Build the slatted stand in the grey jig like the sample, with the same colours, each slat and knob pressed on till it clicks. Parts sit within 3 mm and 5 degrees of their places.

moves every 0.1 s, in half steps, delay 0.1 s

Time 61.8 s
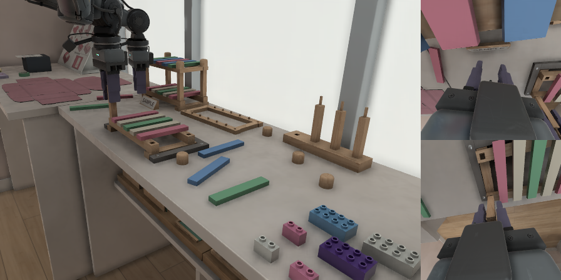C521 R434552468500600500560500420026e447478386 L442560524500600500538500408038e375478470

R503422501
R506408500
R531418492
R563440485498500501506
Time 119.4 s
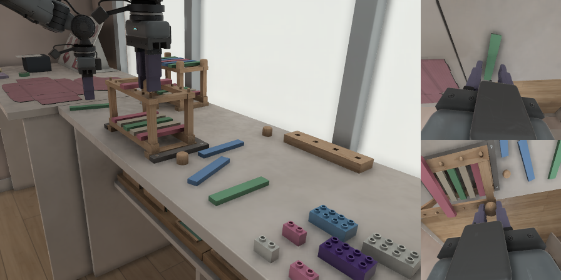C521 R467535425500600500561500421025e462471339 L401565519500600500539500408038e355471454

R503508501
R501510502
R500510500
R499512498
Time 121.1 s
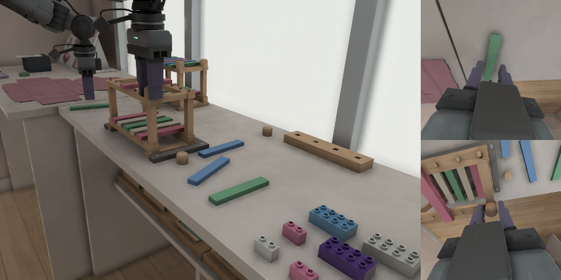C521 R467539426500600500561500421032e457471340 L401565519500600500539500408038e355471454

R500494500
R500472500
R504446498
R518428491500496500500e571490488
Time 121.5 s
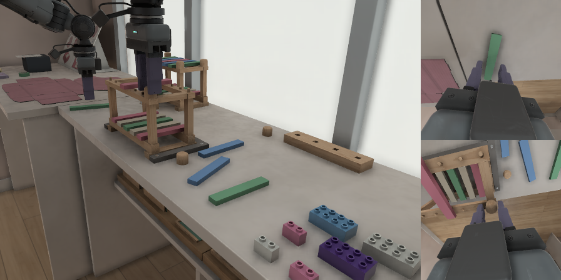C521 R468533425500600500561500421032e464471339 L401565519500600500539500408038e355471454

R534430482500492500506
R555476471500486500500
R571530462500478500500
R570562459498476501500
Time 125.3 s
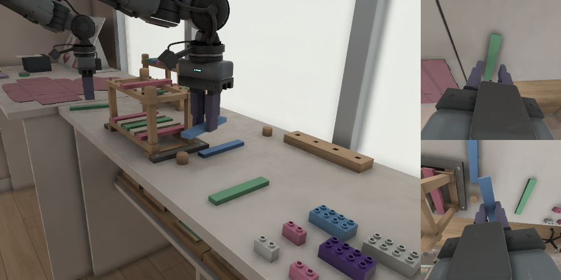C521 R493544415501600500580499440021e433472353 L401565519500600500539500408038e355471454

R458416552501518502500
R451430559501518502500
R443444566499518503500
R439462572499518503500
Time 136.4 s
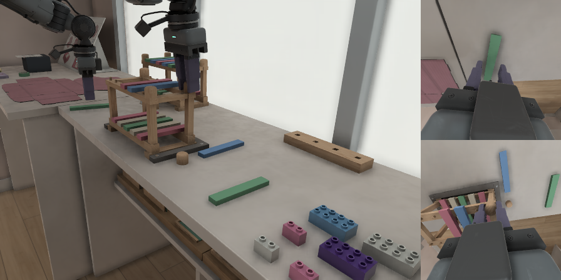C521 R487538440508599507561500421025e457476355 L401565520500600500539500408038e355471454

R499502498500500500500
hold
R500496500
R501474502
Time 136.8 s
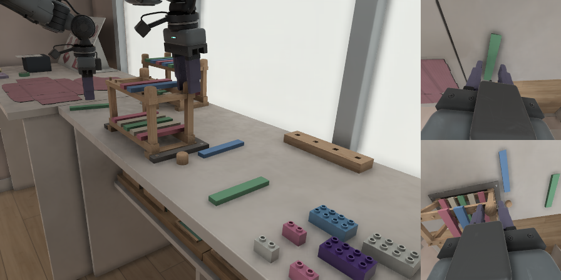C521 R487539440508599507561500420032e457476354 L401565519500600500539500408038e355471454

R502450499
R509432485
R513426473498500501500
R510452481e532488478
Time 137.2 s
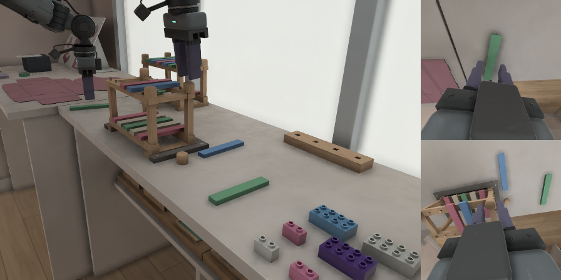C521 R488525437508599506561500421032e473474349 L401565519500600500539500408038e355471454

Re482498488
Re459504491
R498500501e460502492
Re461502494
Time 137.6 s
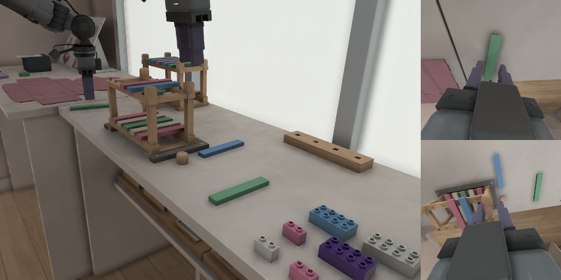C521 R488523436508600506561500420032e468474347 L401565520500600500539500408038e355471454

R500500500e460502497
Re463502500
Re464500502
Re465500505
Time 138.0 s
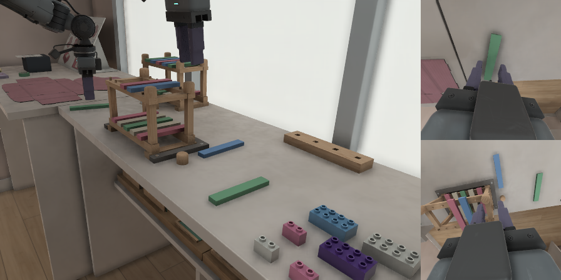C521 R488523436508600506561499420032e460474346 L401565519500600500539500408038e355471454

R506502489501500502500
R523504456499500503500
R537512427497500503500
R541528416497500503500
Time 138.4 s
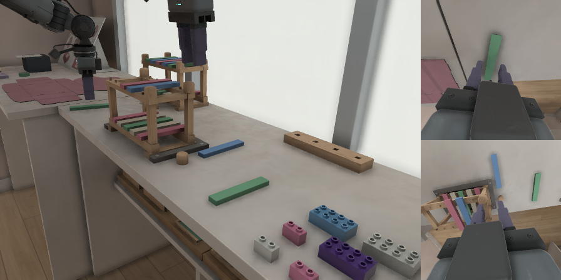C521 R493524427506600505561500420032e448472345 L401565519500600500539500408038e355471454

R540544419497500503500
R539552421497500503500
R540554423496502502500
R540556423496502502500
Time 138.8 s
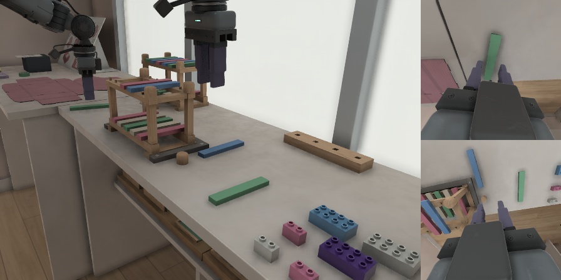C521 R501533412503600503560501420032e430470351 L401565519500600500539500408038e355471454

R540556423497500503500
R537558427497500503500
R536562434496500502500e511512532
R529574445496500502500e526514511
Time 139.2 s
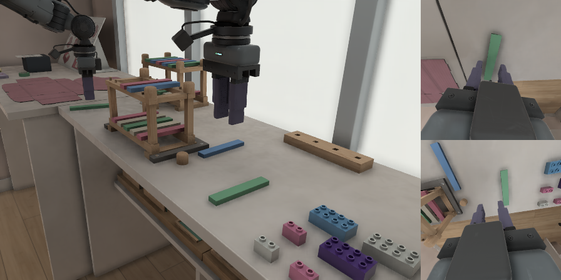C521 R509546395500600501560501420032e427471363 L401565520500600500539500408038e355471454

R521578461e531514502
R511568480e526510496
R505550491
R501530497
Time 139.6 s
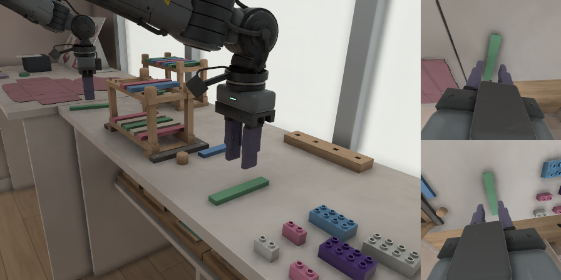C521 R512562388500600500560500420032e433474364 L401565519500600500539500408038e355471454

R500514500
hold
R500500500
hold
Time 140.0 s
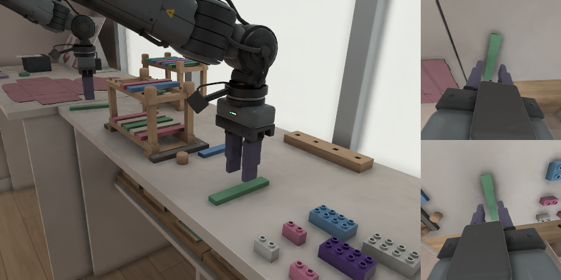C521 R513565388500600500560500420032e433474363 L401565519500600500539500408038e355471454

hold
R500524500
R502544499
R502540499
R500526500
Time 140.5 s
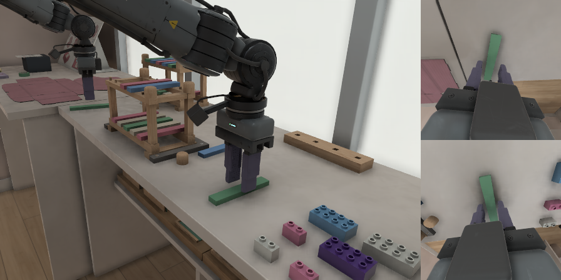C521 R513572388500600500560500420032e436475363 L401565519500600500539500408038e355471454

R500514500
hold
R500500500
R498500501500500500468
hold
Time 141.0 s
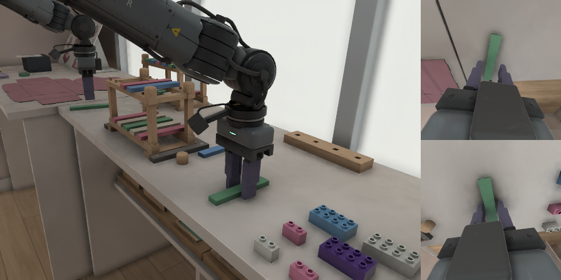C521 R513573388500600500560500420032e437475363 L401565519500600500539500408038e355471454

R500500500
hold
hold
hold
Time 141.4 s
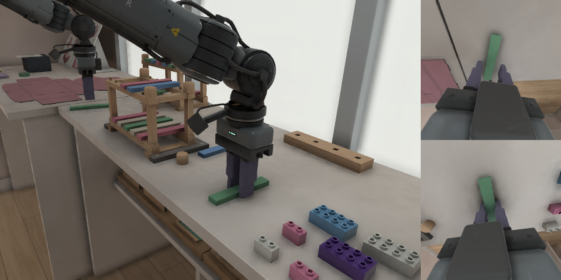C521 R513573388500600500560500420021e437475363 L401565519500600500539500408038e355471454

R500496500
R500474500
R497450503
R481436523
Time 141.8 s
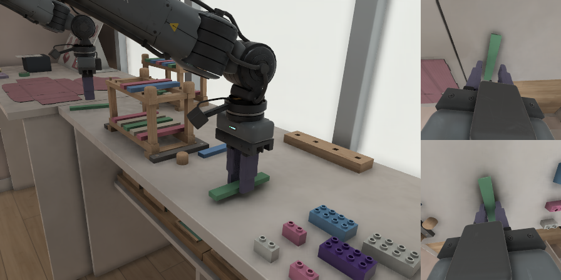C521 R512566388500600500560500420021e434474363 L401565519500600500539500408038e355471454

R466430544
R456432557
R453434560
R450436563
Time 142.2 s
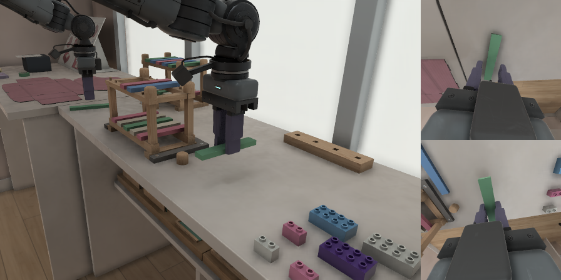C521 R504552399500600500560500420021e428471357 L401565519500600500539500408038e355471454

R450438563
R450438563
R450438563501498502500
R450438563
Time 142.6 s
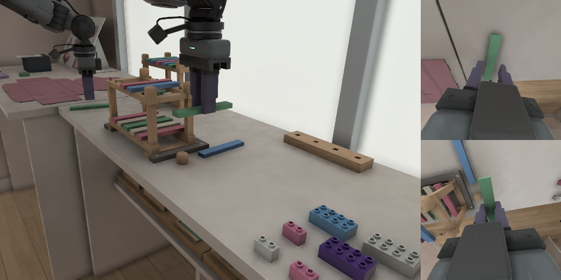C521 R493538413500600500560500420021e435469345 L401565519500600500539500408038e355471454

R449442566
R447456571
R442470575
R441488578
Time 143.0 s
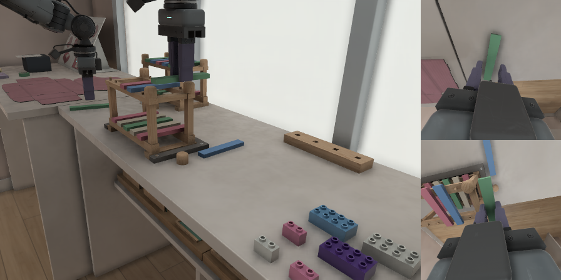C521 R479528430500600500560499420021e452472343 L401565519500600500539500408038e355471454

R446506574
R463526552
R482540525
R496538506
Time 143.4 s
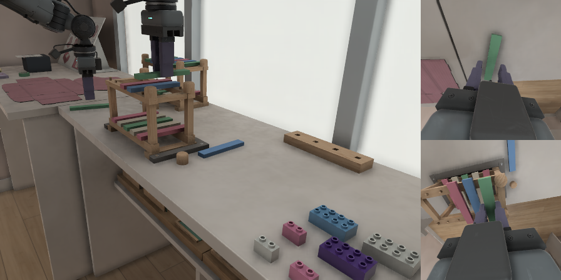C521 R472533439500600500560500420021e458475350 L401565520500600500539500408038e355471454

R501524502
R501512502
hold
hold
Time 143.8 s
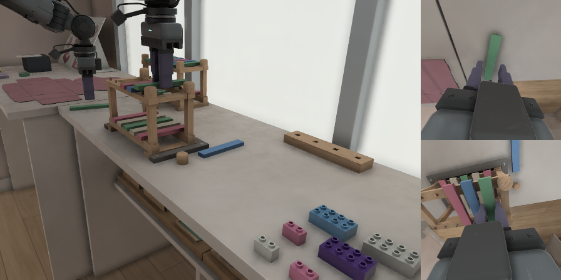C521 R472536439500600500560500420021e457475351 L401565519500600500539500408038e355471454

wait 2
R500504500
R500506500
R500508500
R502510499
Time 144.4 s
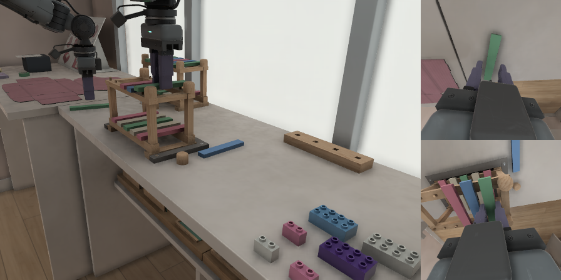C521 R472538439500600500560500420021e457475351 L401565519500600500539500408038e355471454

R500512500
R500512500
R500512500
R499516498
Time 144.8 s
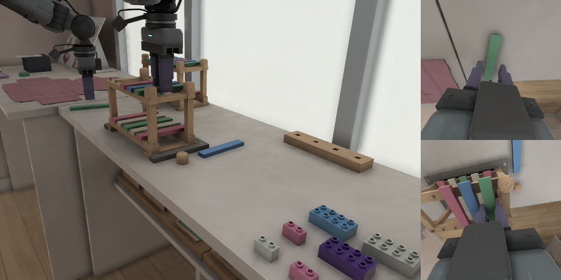C521 R472539440500600500560500420021e456475351 L401565519500600500539500408038e355471454

R499516498
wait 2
R499508498
R499502498500500500510
R500502500500500500507
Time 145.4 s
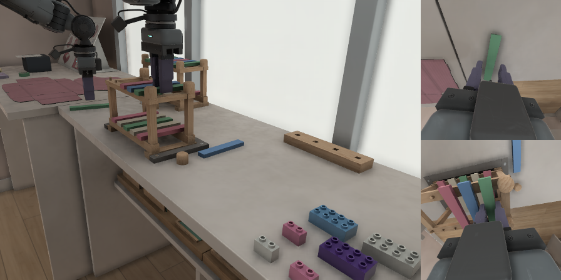C521 R472539439500600500561500420021e456475351 L401565519500600500539500408038e355471454

hold
hold
R500496500
R501472497
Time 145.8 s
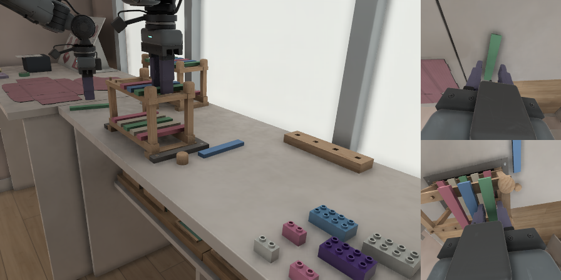C521 R472539440500600500561500420028e456475351 L401565519500600500539500408038e355471454

R505454491
R524466462
R540488430500500500508
R547508414
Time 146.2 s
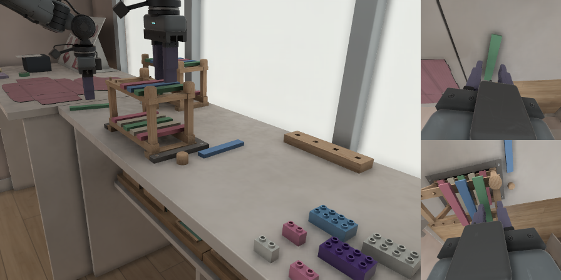C521 R477532431500600500560500420028e453473344 L401565520500600500539500408038e355471454

R547524418
R533556443
R517586472
R507600491
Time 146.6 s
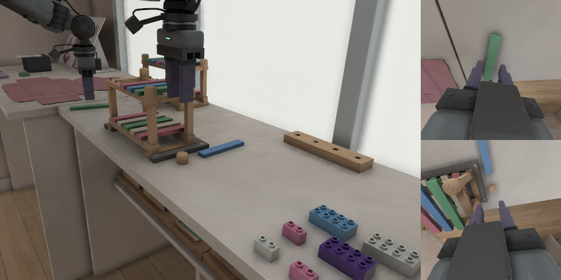C521 R484544418499600500561501420036e439470342 L401565519500600500539500408038e355471454

R504600498
R500582500
R500560500
R500536500
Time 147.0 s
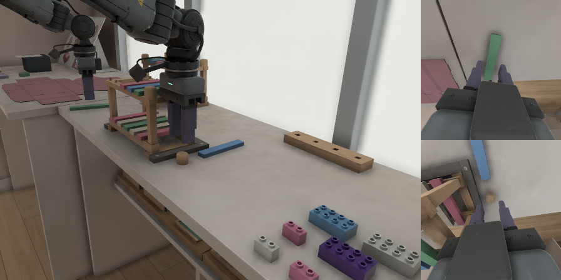C521 R484562418500600500561500420036e439472348 L401565519500600500539500408038e355471454

R500518500
R500506500
hold
hold
R498522501
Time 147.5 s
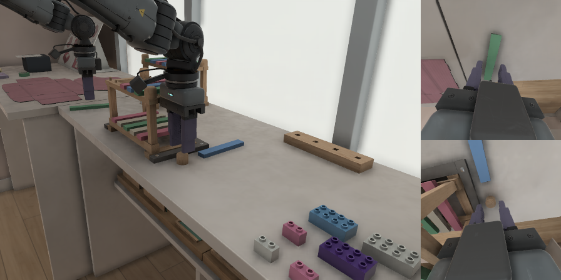C521 R484565418500600500561500420036e440472349 L401565519500600500539500408038e355471454

R497542499
R498538501
R500524500
R500512500
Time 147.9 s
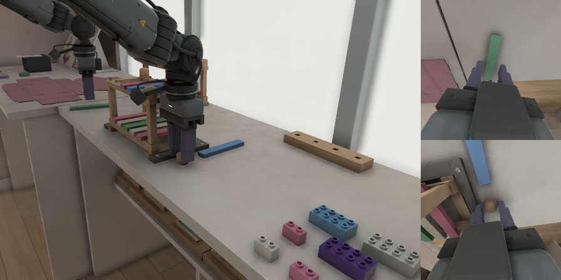C521 R484572418500600500561500420036e441473352 L401565519500600500539500408038e355471454

hold
hold
R500500500500500500464
hold
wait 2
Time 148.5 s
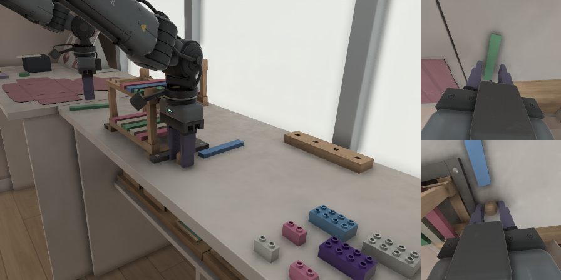C521 R484573418500600500561500420036e441473352 L401565519500600500539500408038e355471454

hold
hold
R500496500
R500474500
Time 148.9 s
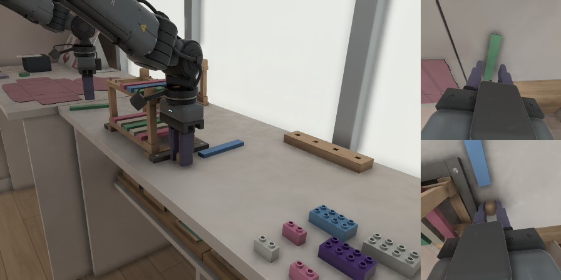C521 R484573418500600500560500420025e441473352 L401565519500600500539500408038e355471454

R500448500
R500424500
R500408500
R500400500
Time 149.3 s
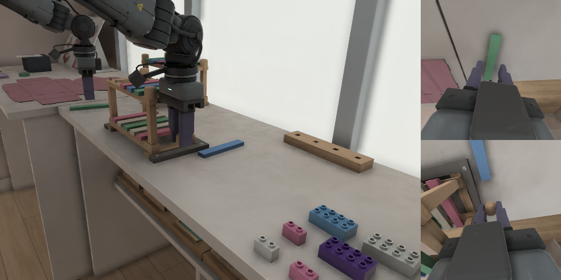C521 R484554418500600500561500420025e439471346 L401565519500600500539500408038e355471454

R500398500
R498398501
R494402507
R478414524
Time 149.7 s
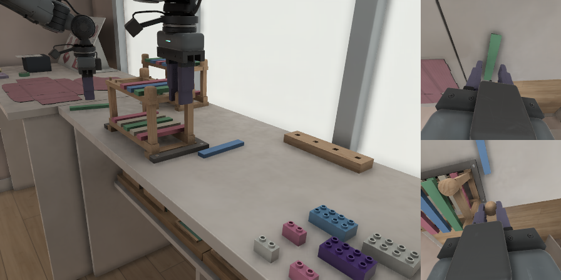C521 R483534419500600500561500420025e442469339 L401565519500600500539500408038e355471454

R460432544
R442464560
R433494568
R428510573
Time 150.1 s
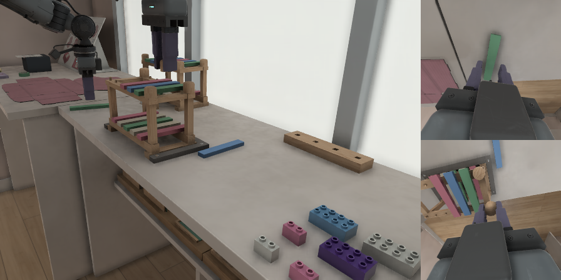C521 R472525431501600500560500420025e458472341 L401565519500600500539500408038e355471454

R427516575
R427516575
R429516574
R429514574
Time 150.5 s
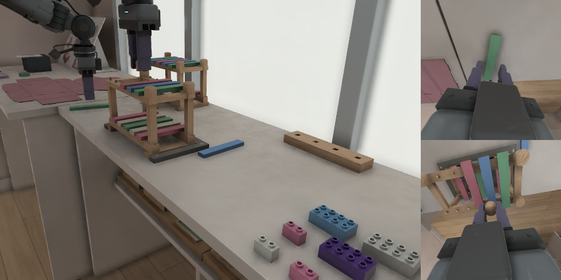C521 R456529447500600500560500420025e464477357 L401565519500600500539500408038e355471454

R428514573
R428514573
R431514569
R444512558
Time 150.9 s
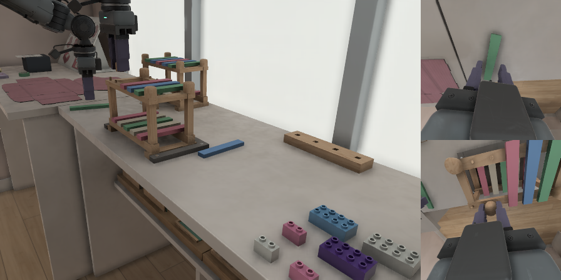C521 R440532463500600500561500420025e462479375 L401565519500600500539500408038e355471454

R461510542
R480512521
R493514505
R499510498
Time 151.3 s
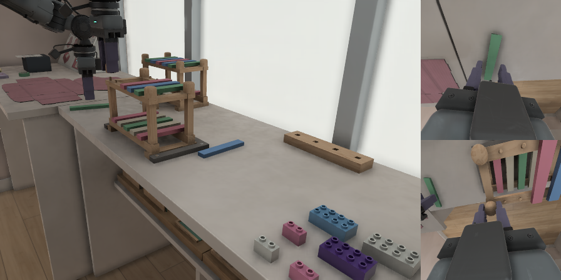C521 R435535468500600500561500420025e459479381 L401565519500600500539500408038e355471454

R500504500
hold
hold
R500500500
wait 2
R499504498
R498508496
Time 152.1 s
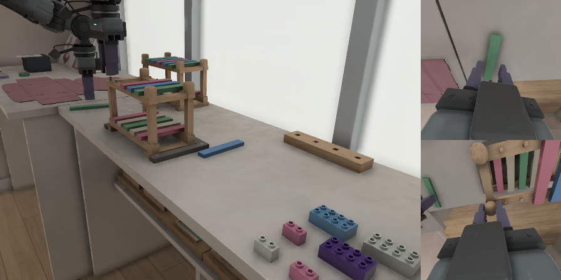C521 R435536468500600500561500420025e459479381 L401565519500600500539500408038e355471454

R498508496
R499510498
R500514500
R500516500
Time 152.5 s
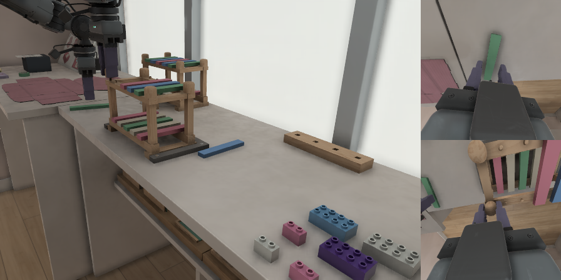C521 R434538468500600500561500420025e459479381 L401565519500600500539500408038e355471454

R500514500
R500514500
R501516497
hold
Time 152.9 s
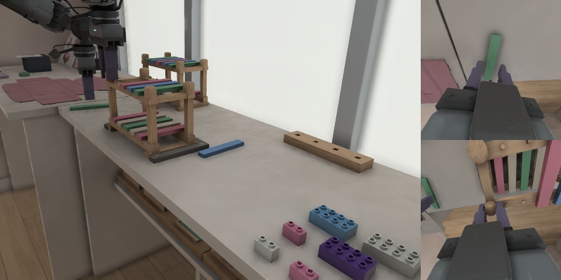C521 R434539469500600501561501420025e459479381 L401565519500600500539500408038e355471454

hold
hold
R500508496
R500502496498500501510
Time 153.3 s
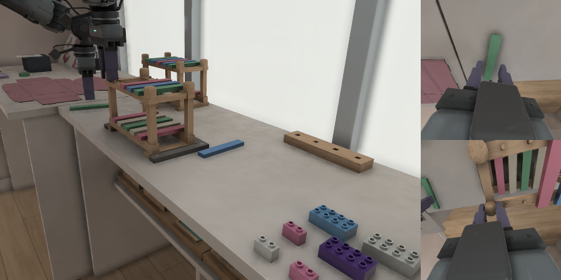C521 R434539468500600501561500420025e459479381 L401565520500600500539500408038e355471454

R501502497498500501507
hold
hold
hold
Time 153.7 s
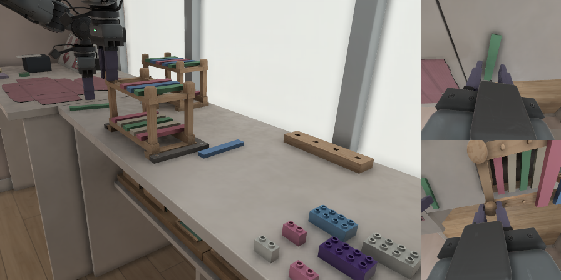C521 R434539468500600500561500420033e458479381 L401565519500600500539500408038e355471454

hold
R500496500
R500476500
R500458500
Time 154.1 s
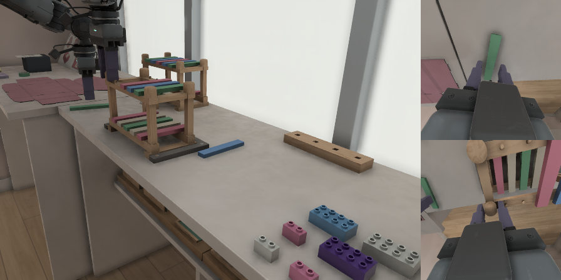C521 R434536468500600500561500420032e459479381 L401565519500600500539500408038e355471454

R503466501
R503486503
hold
hold
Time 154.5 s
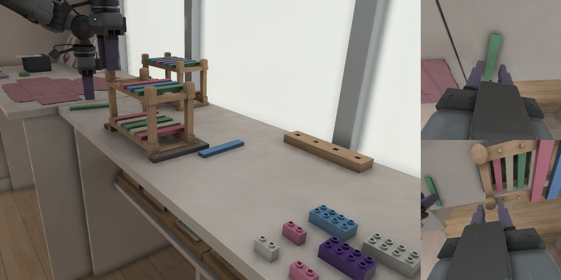C521 R435532468500600500561500420032e459479381 L401565519500600500539500408038e355471454

R500500500500500500468
hold
hold
hold
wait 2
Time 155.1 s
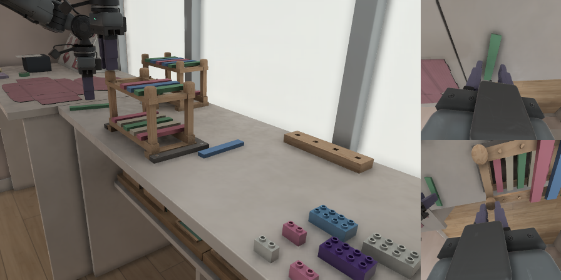C521 R435532468500600500561500420005e459479381 L401565519500600500539500408038e355471454

hold
hold
hold
R500508500
R500514500
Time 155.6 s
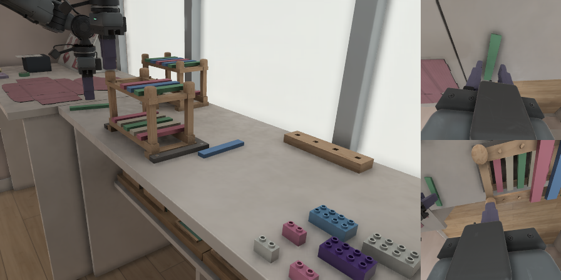C521 R435533468500600500561500420000e459479381 L401565519500600500539500408038e355471454

R500516500
R499518498
hold
R500514496
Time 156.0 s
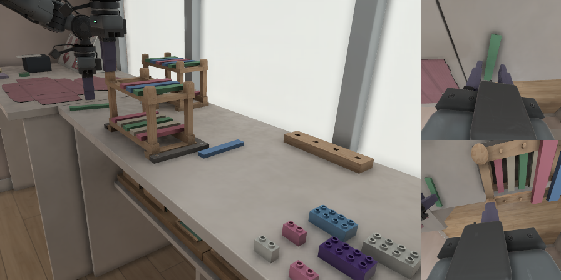C521 R435534469499600500561500420000e459479382 L401565519500600500539500408038e355471454

R500504496
R500496496
R501494497
hold
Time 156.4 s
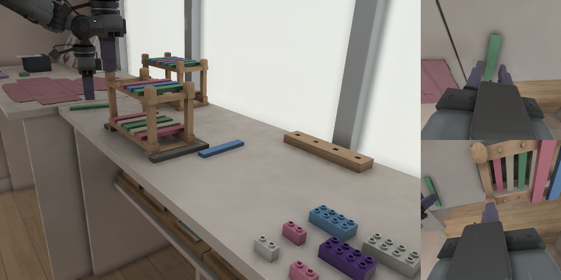C521 R435533468500600500561500420000e459479381 L401565519500600500539500408038e355471454

R501498502
hold
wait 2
L500524500
L500544500
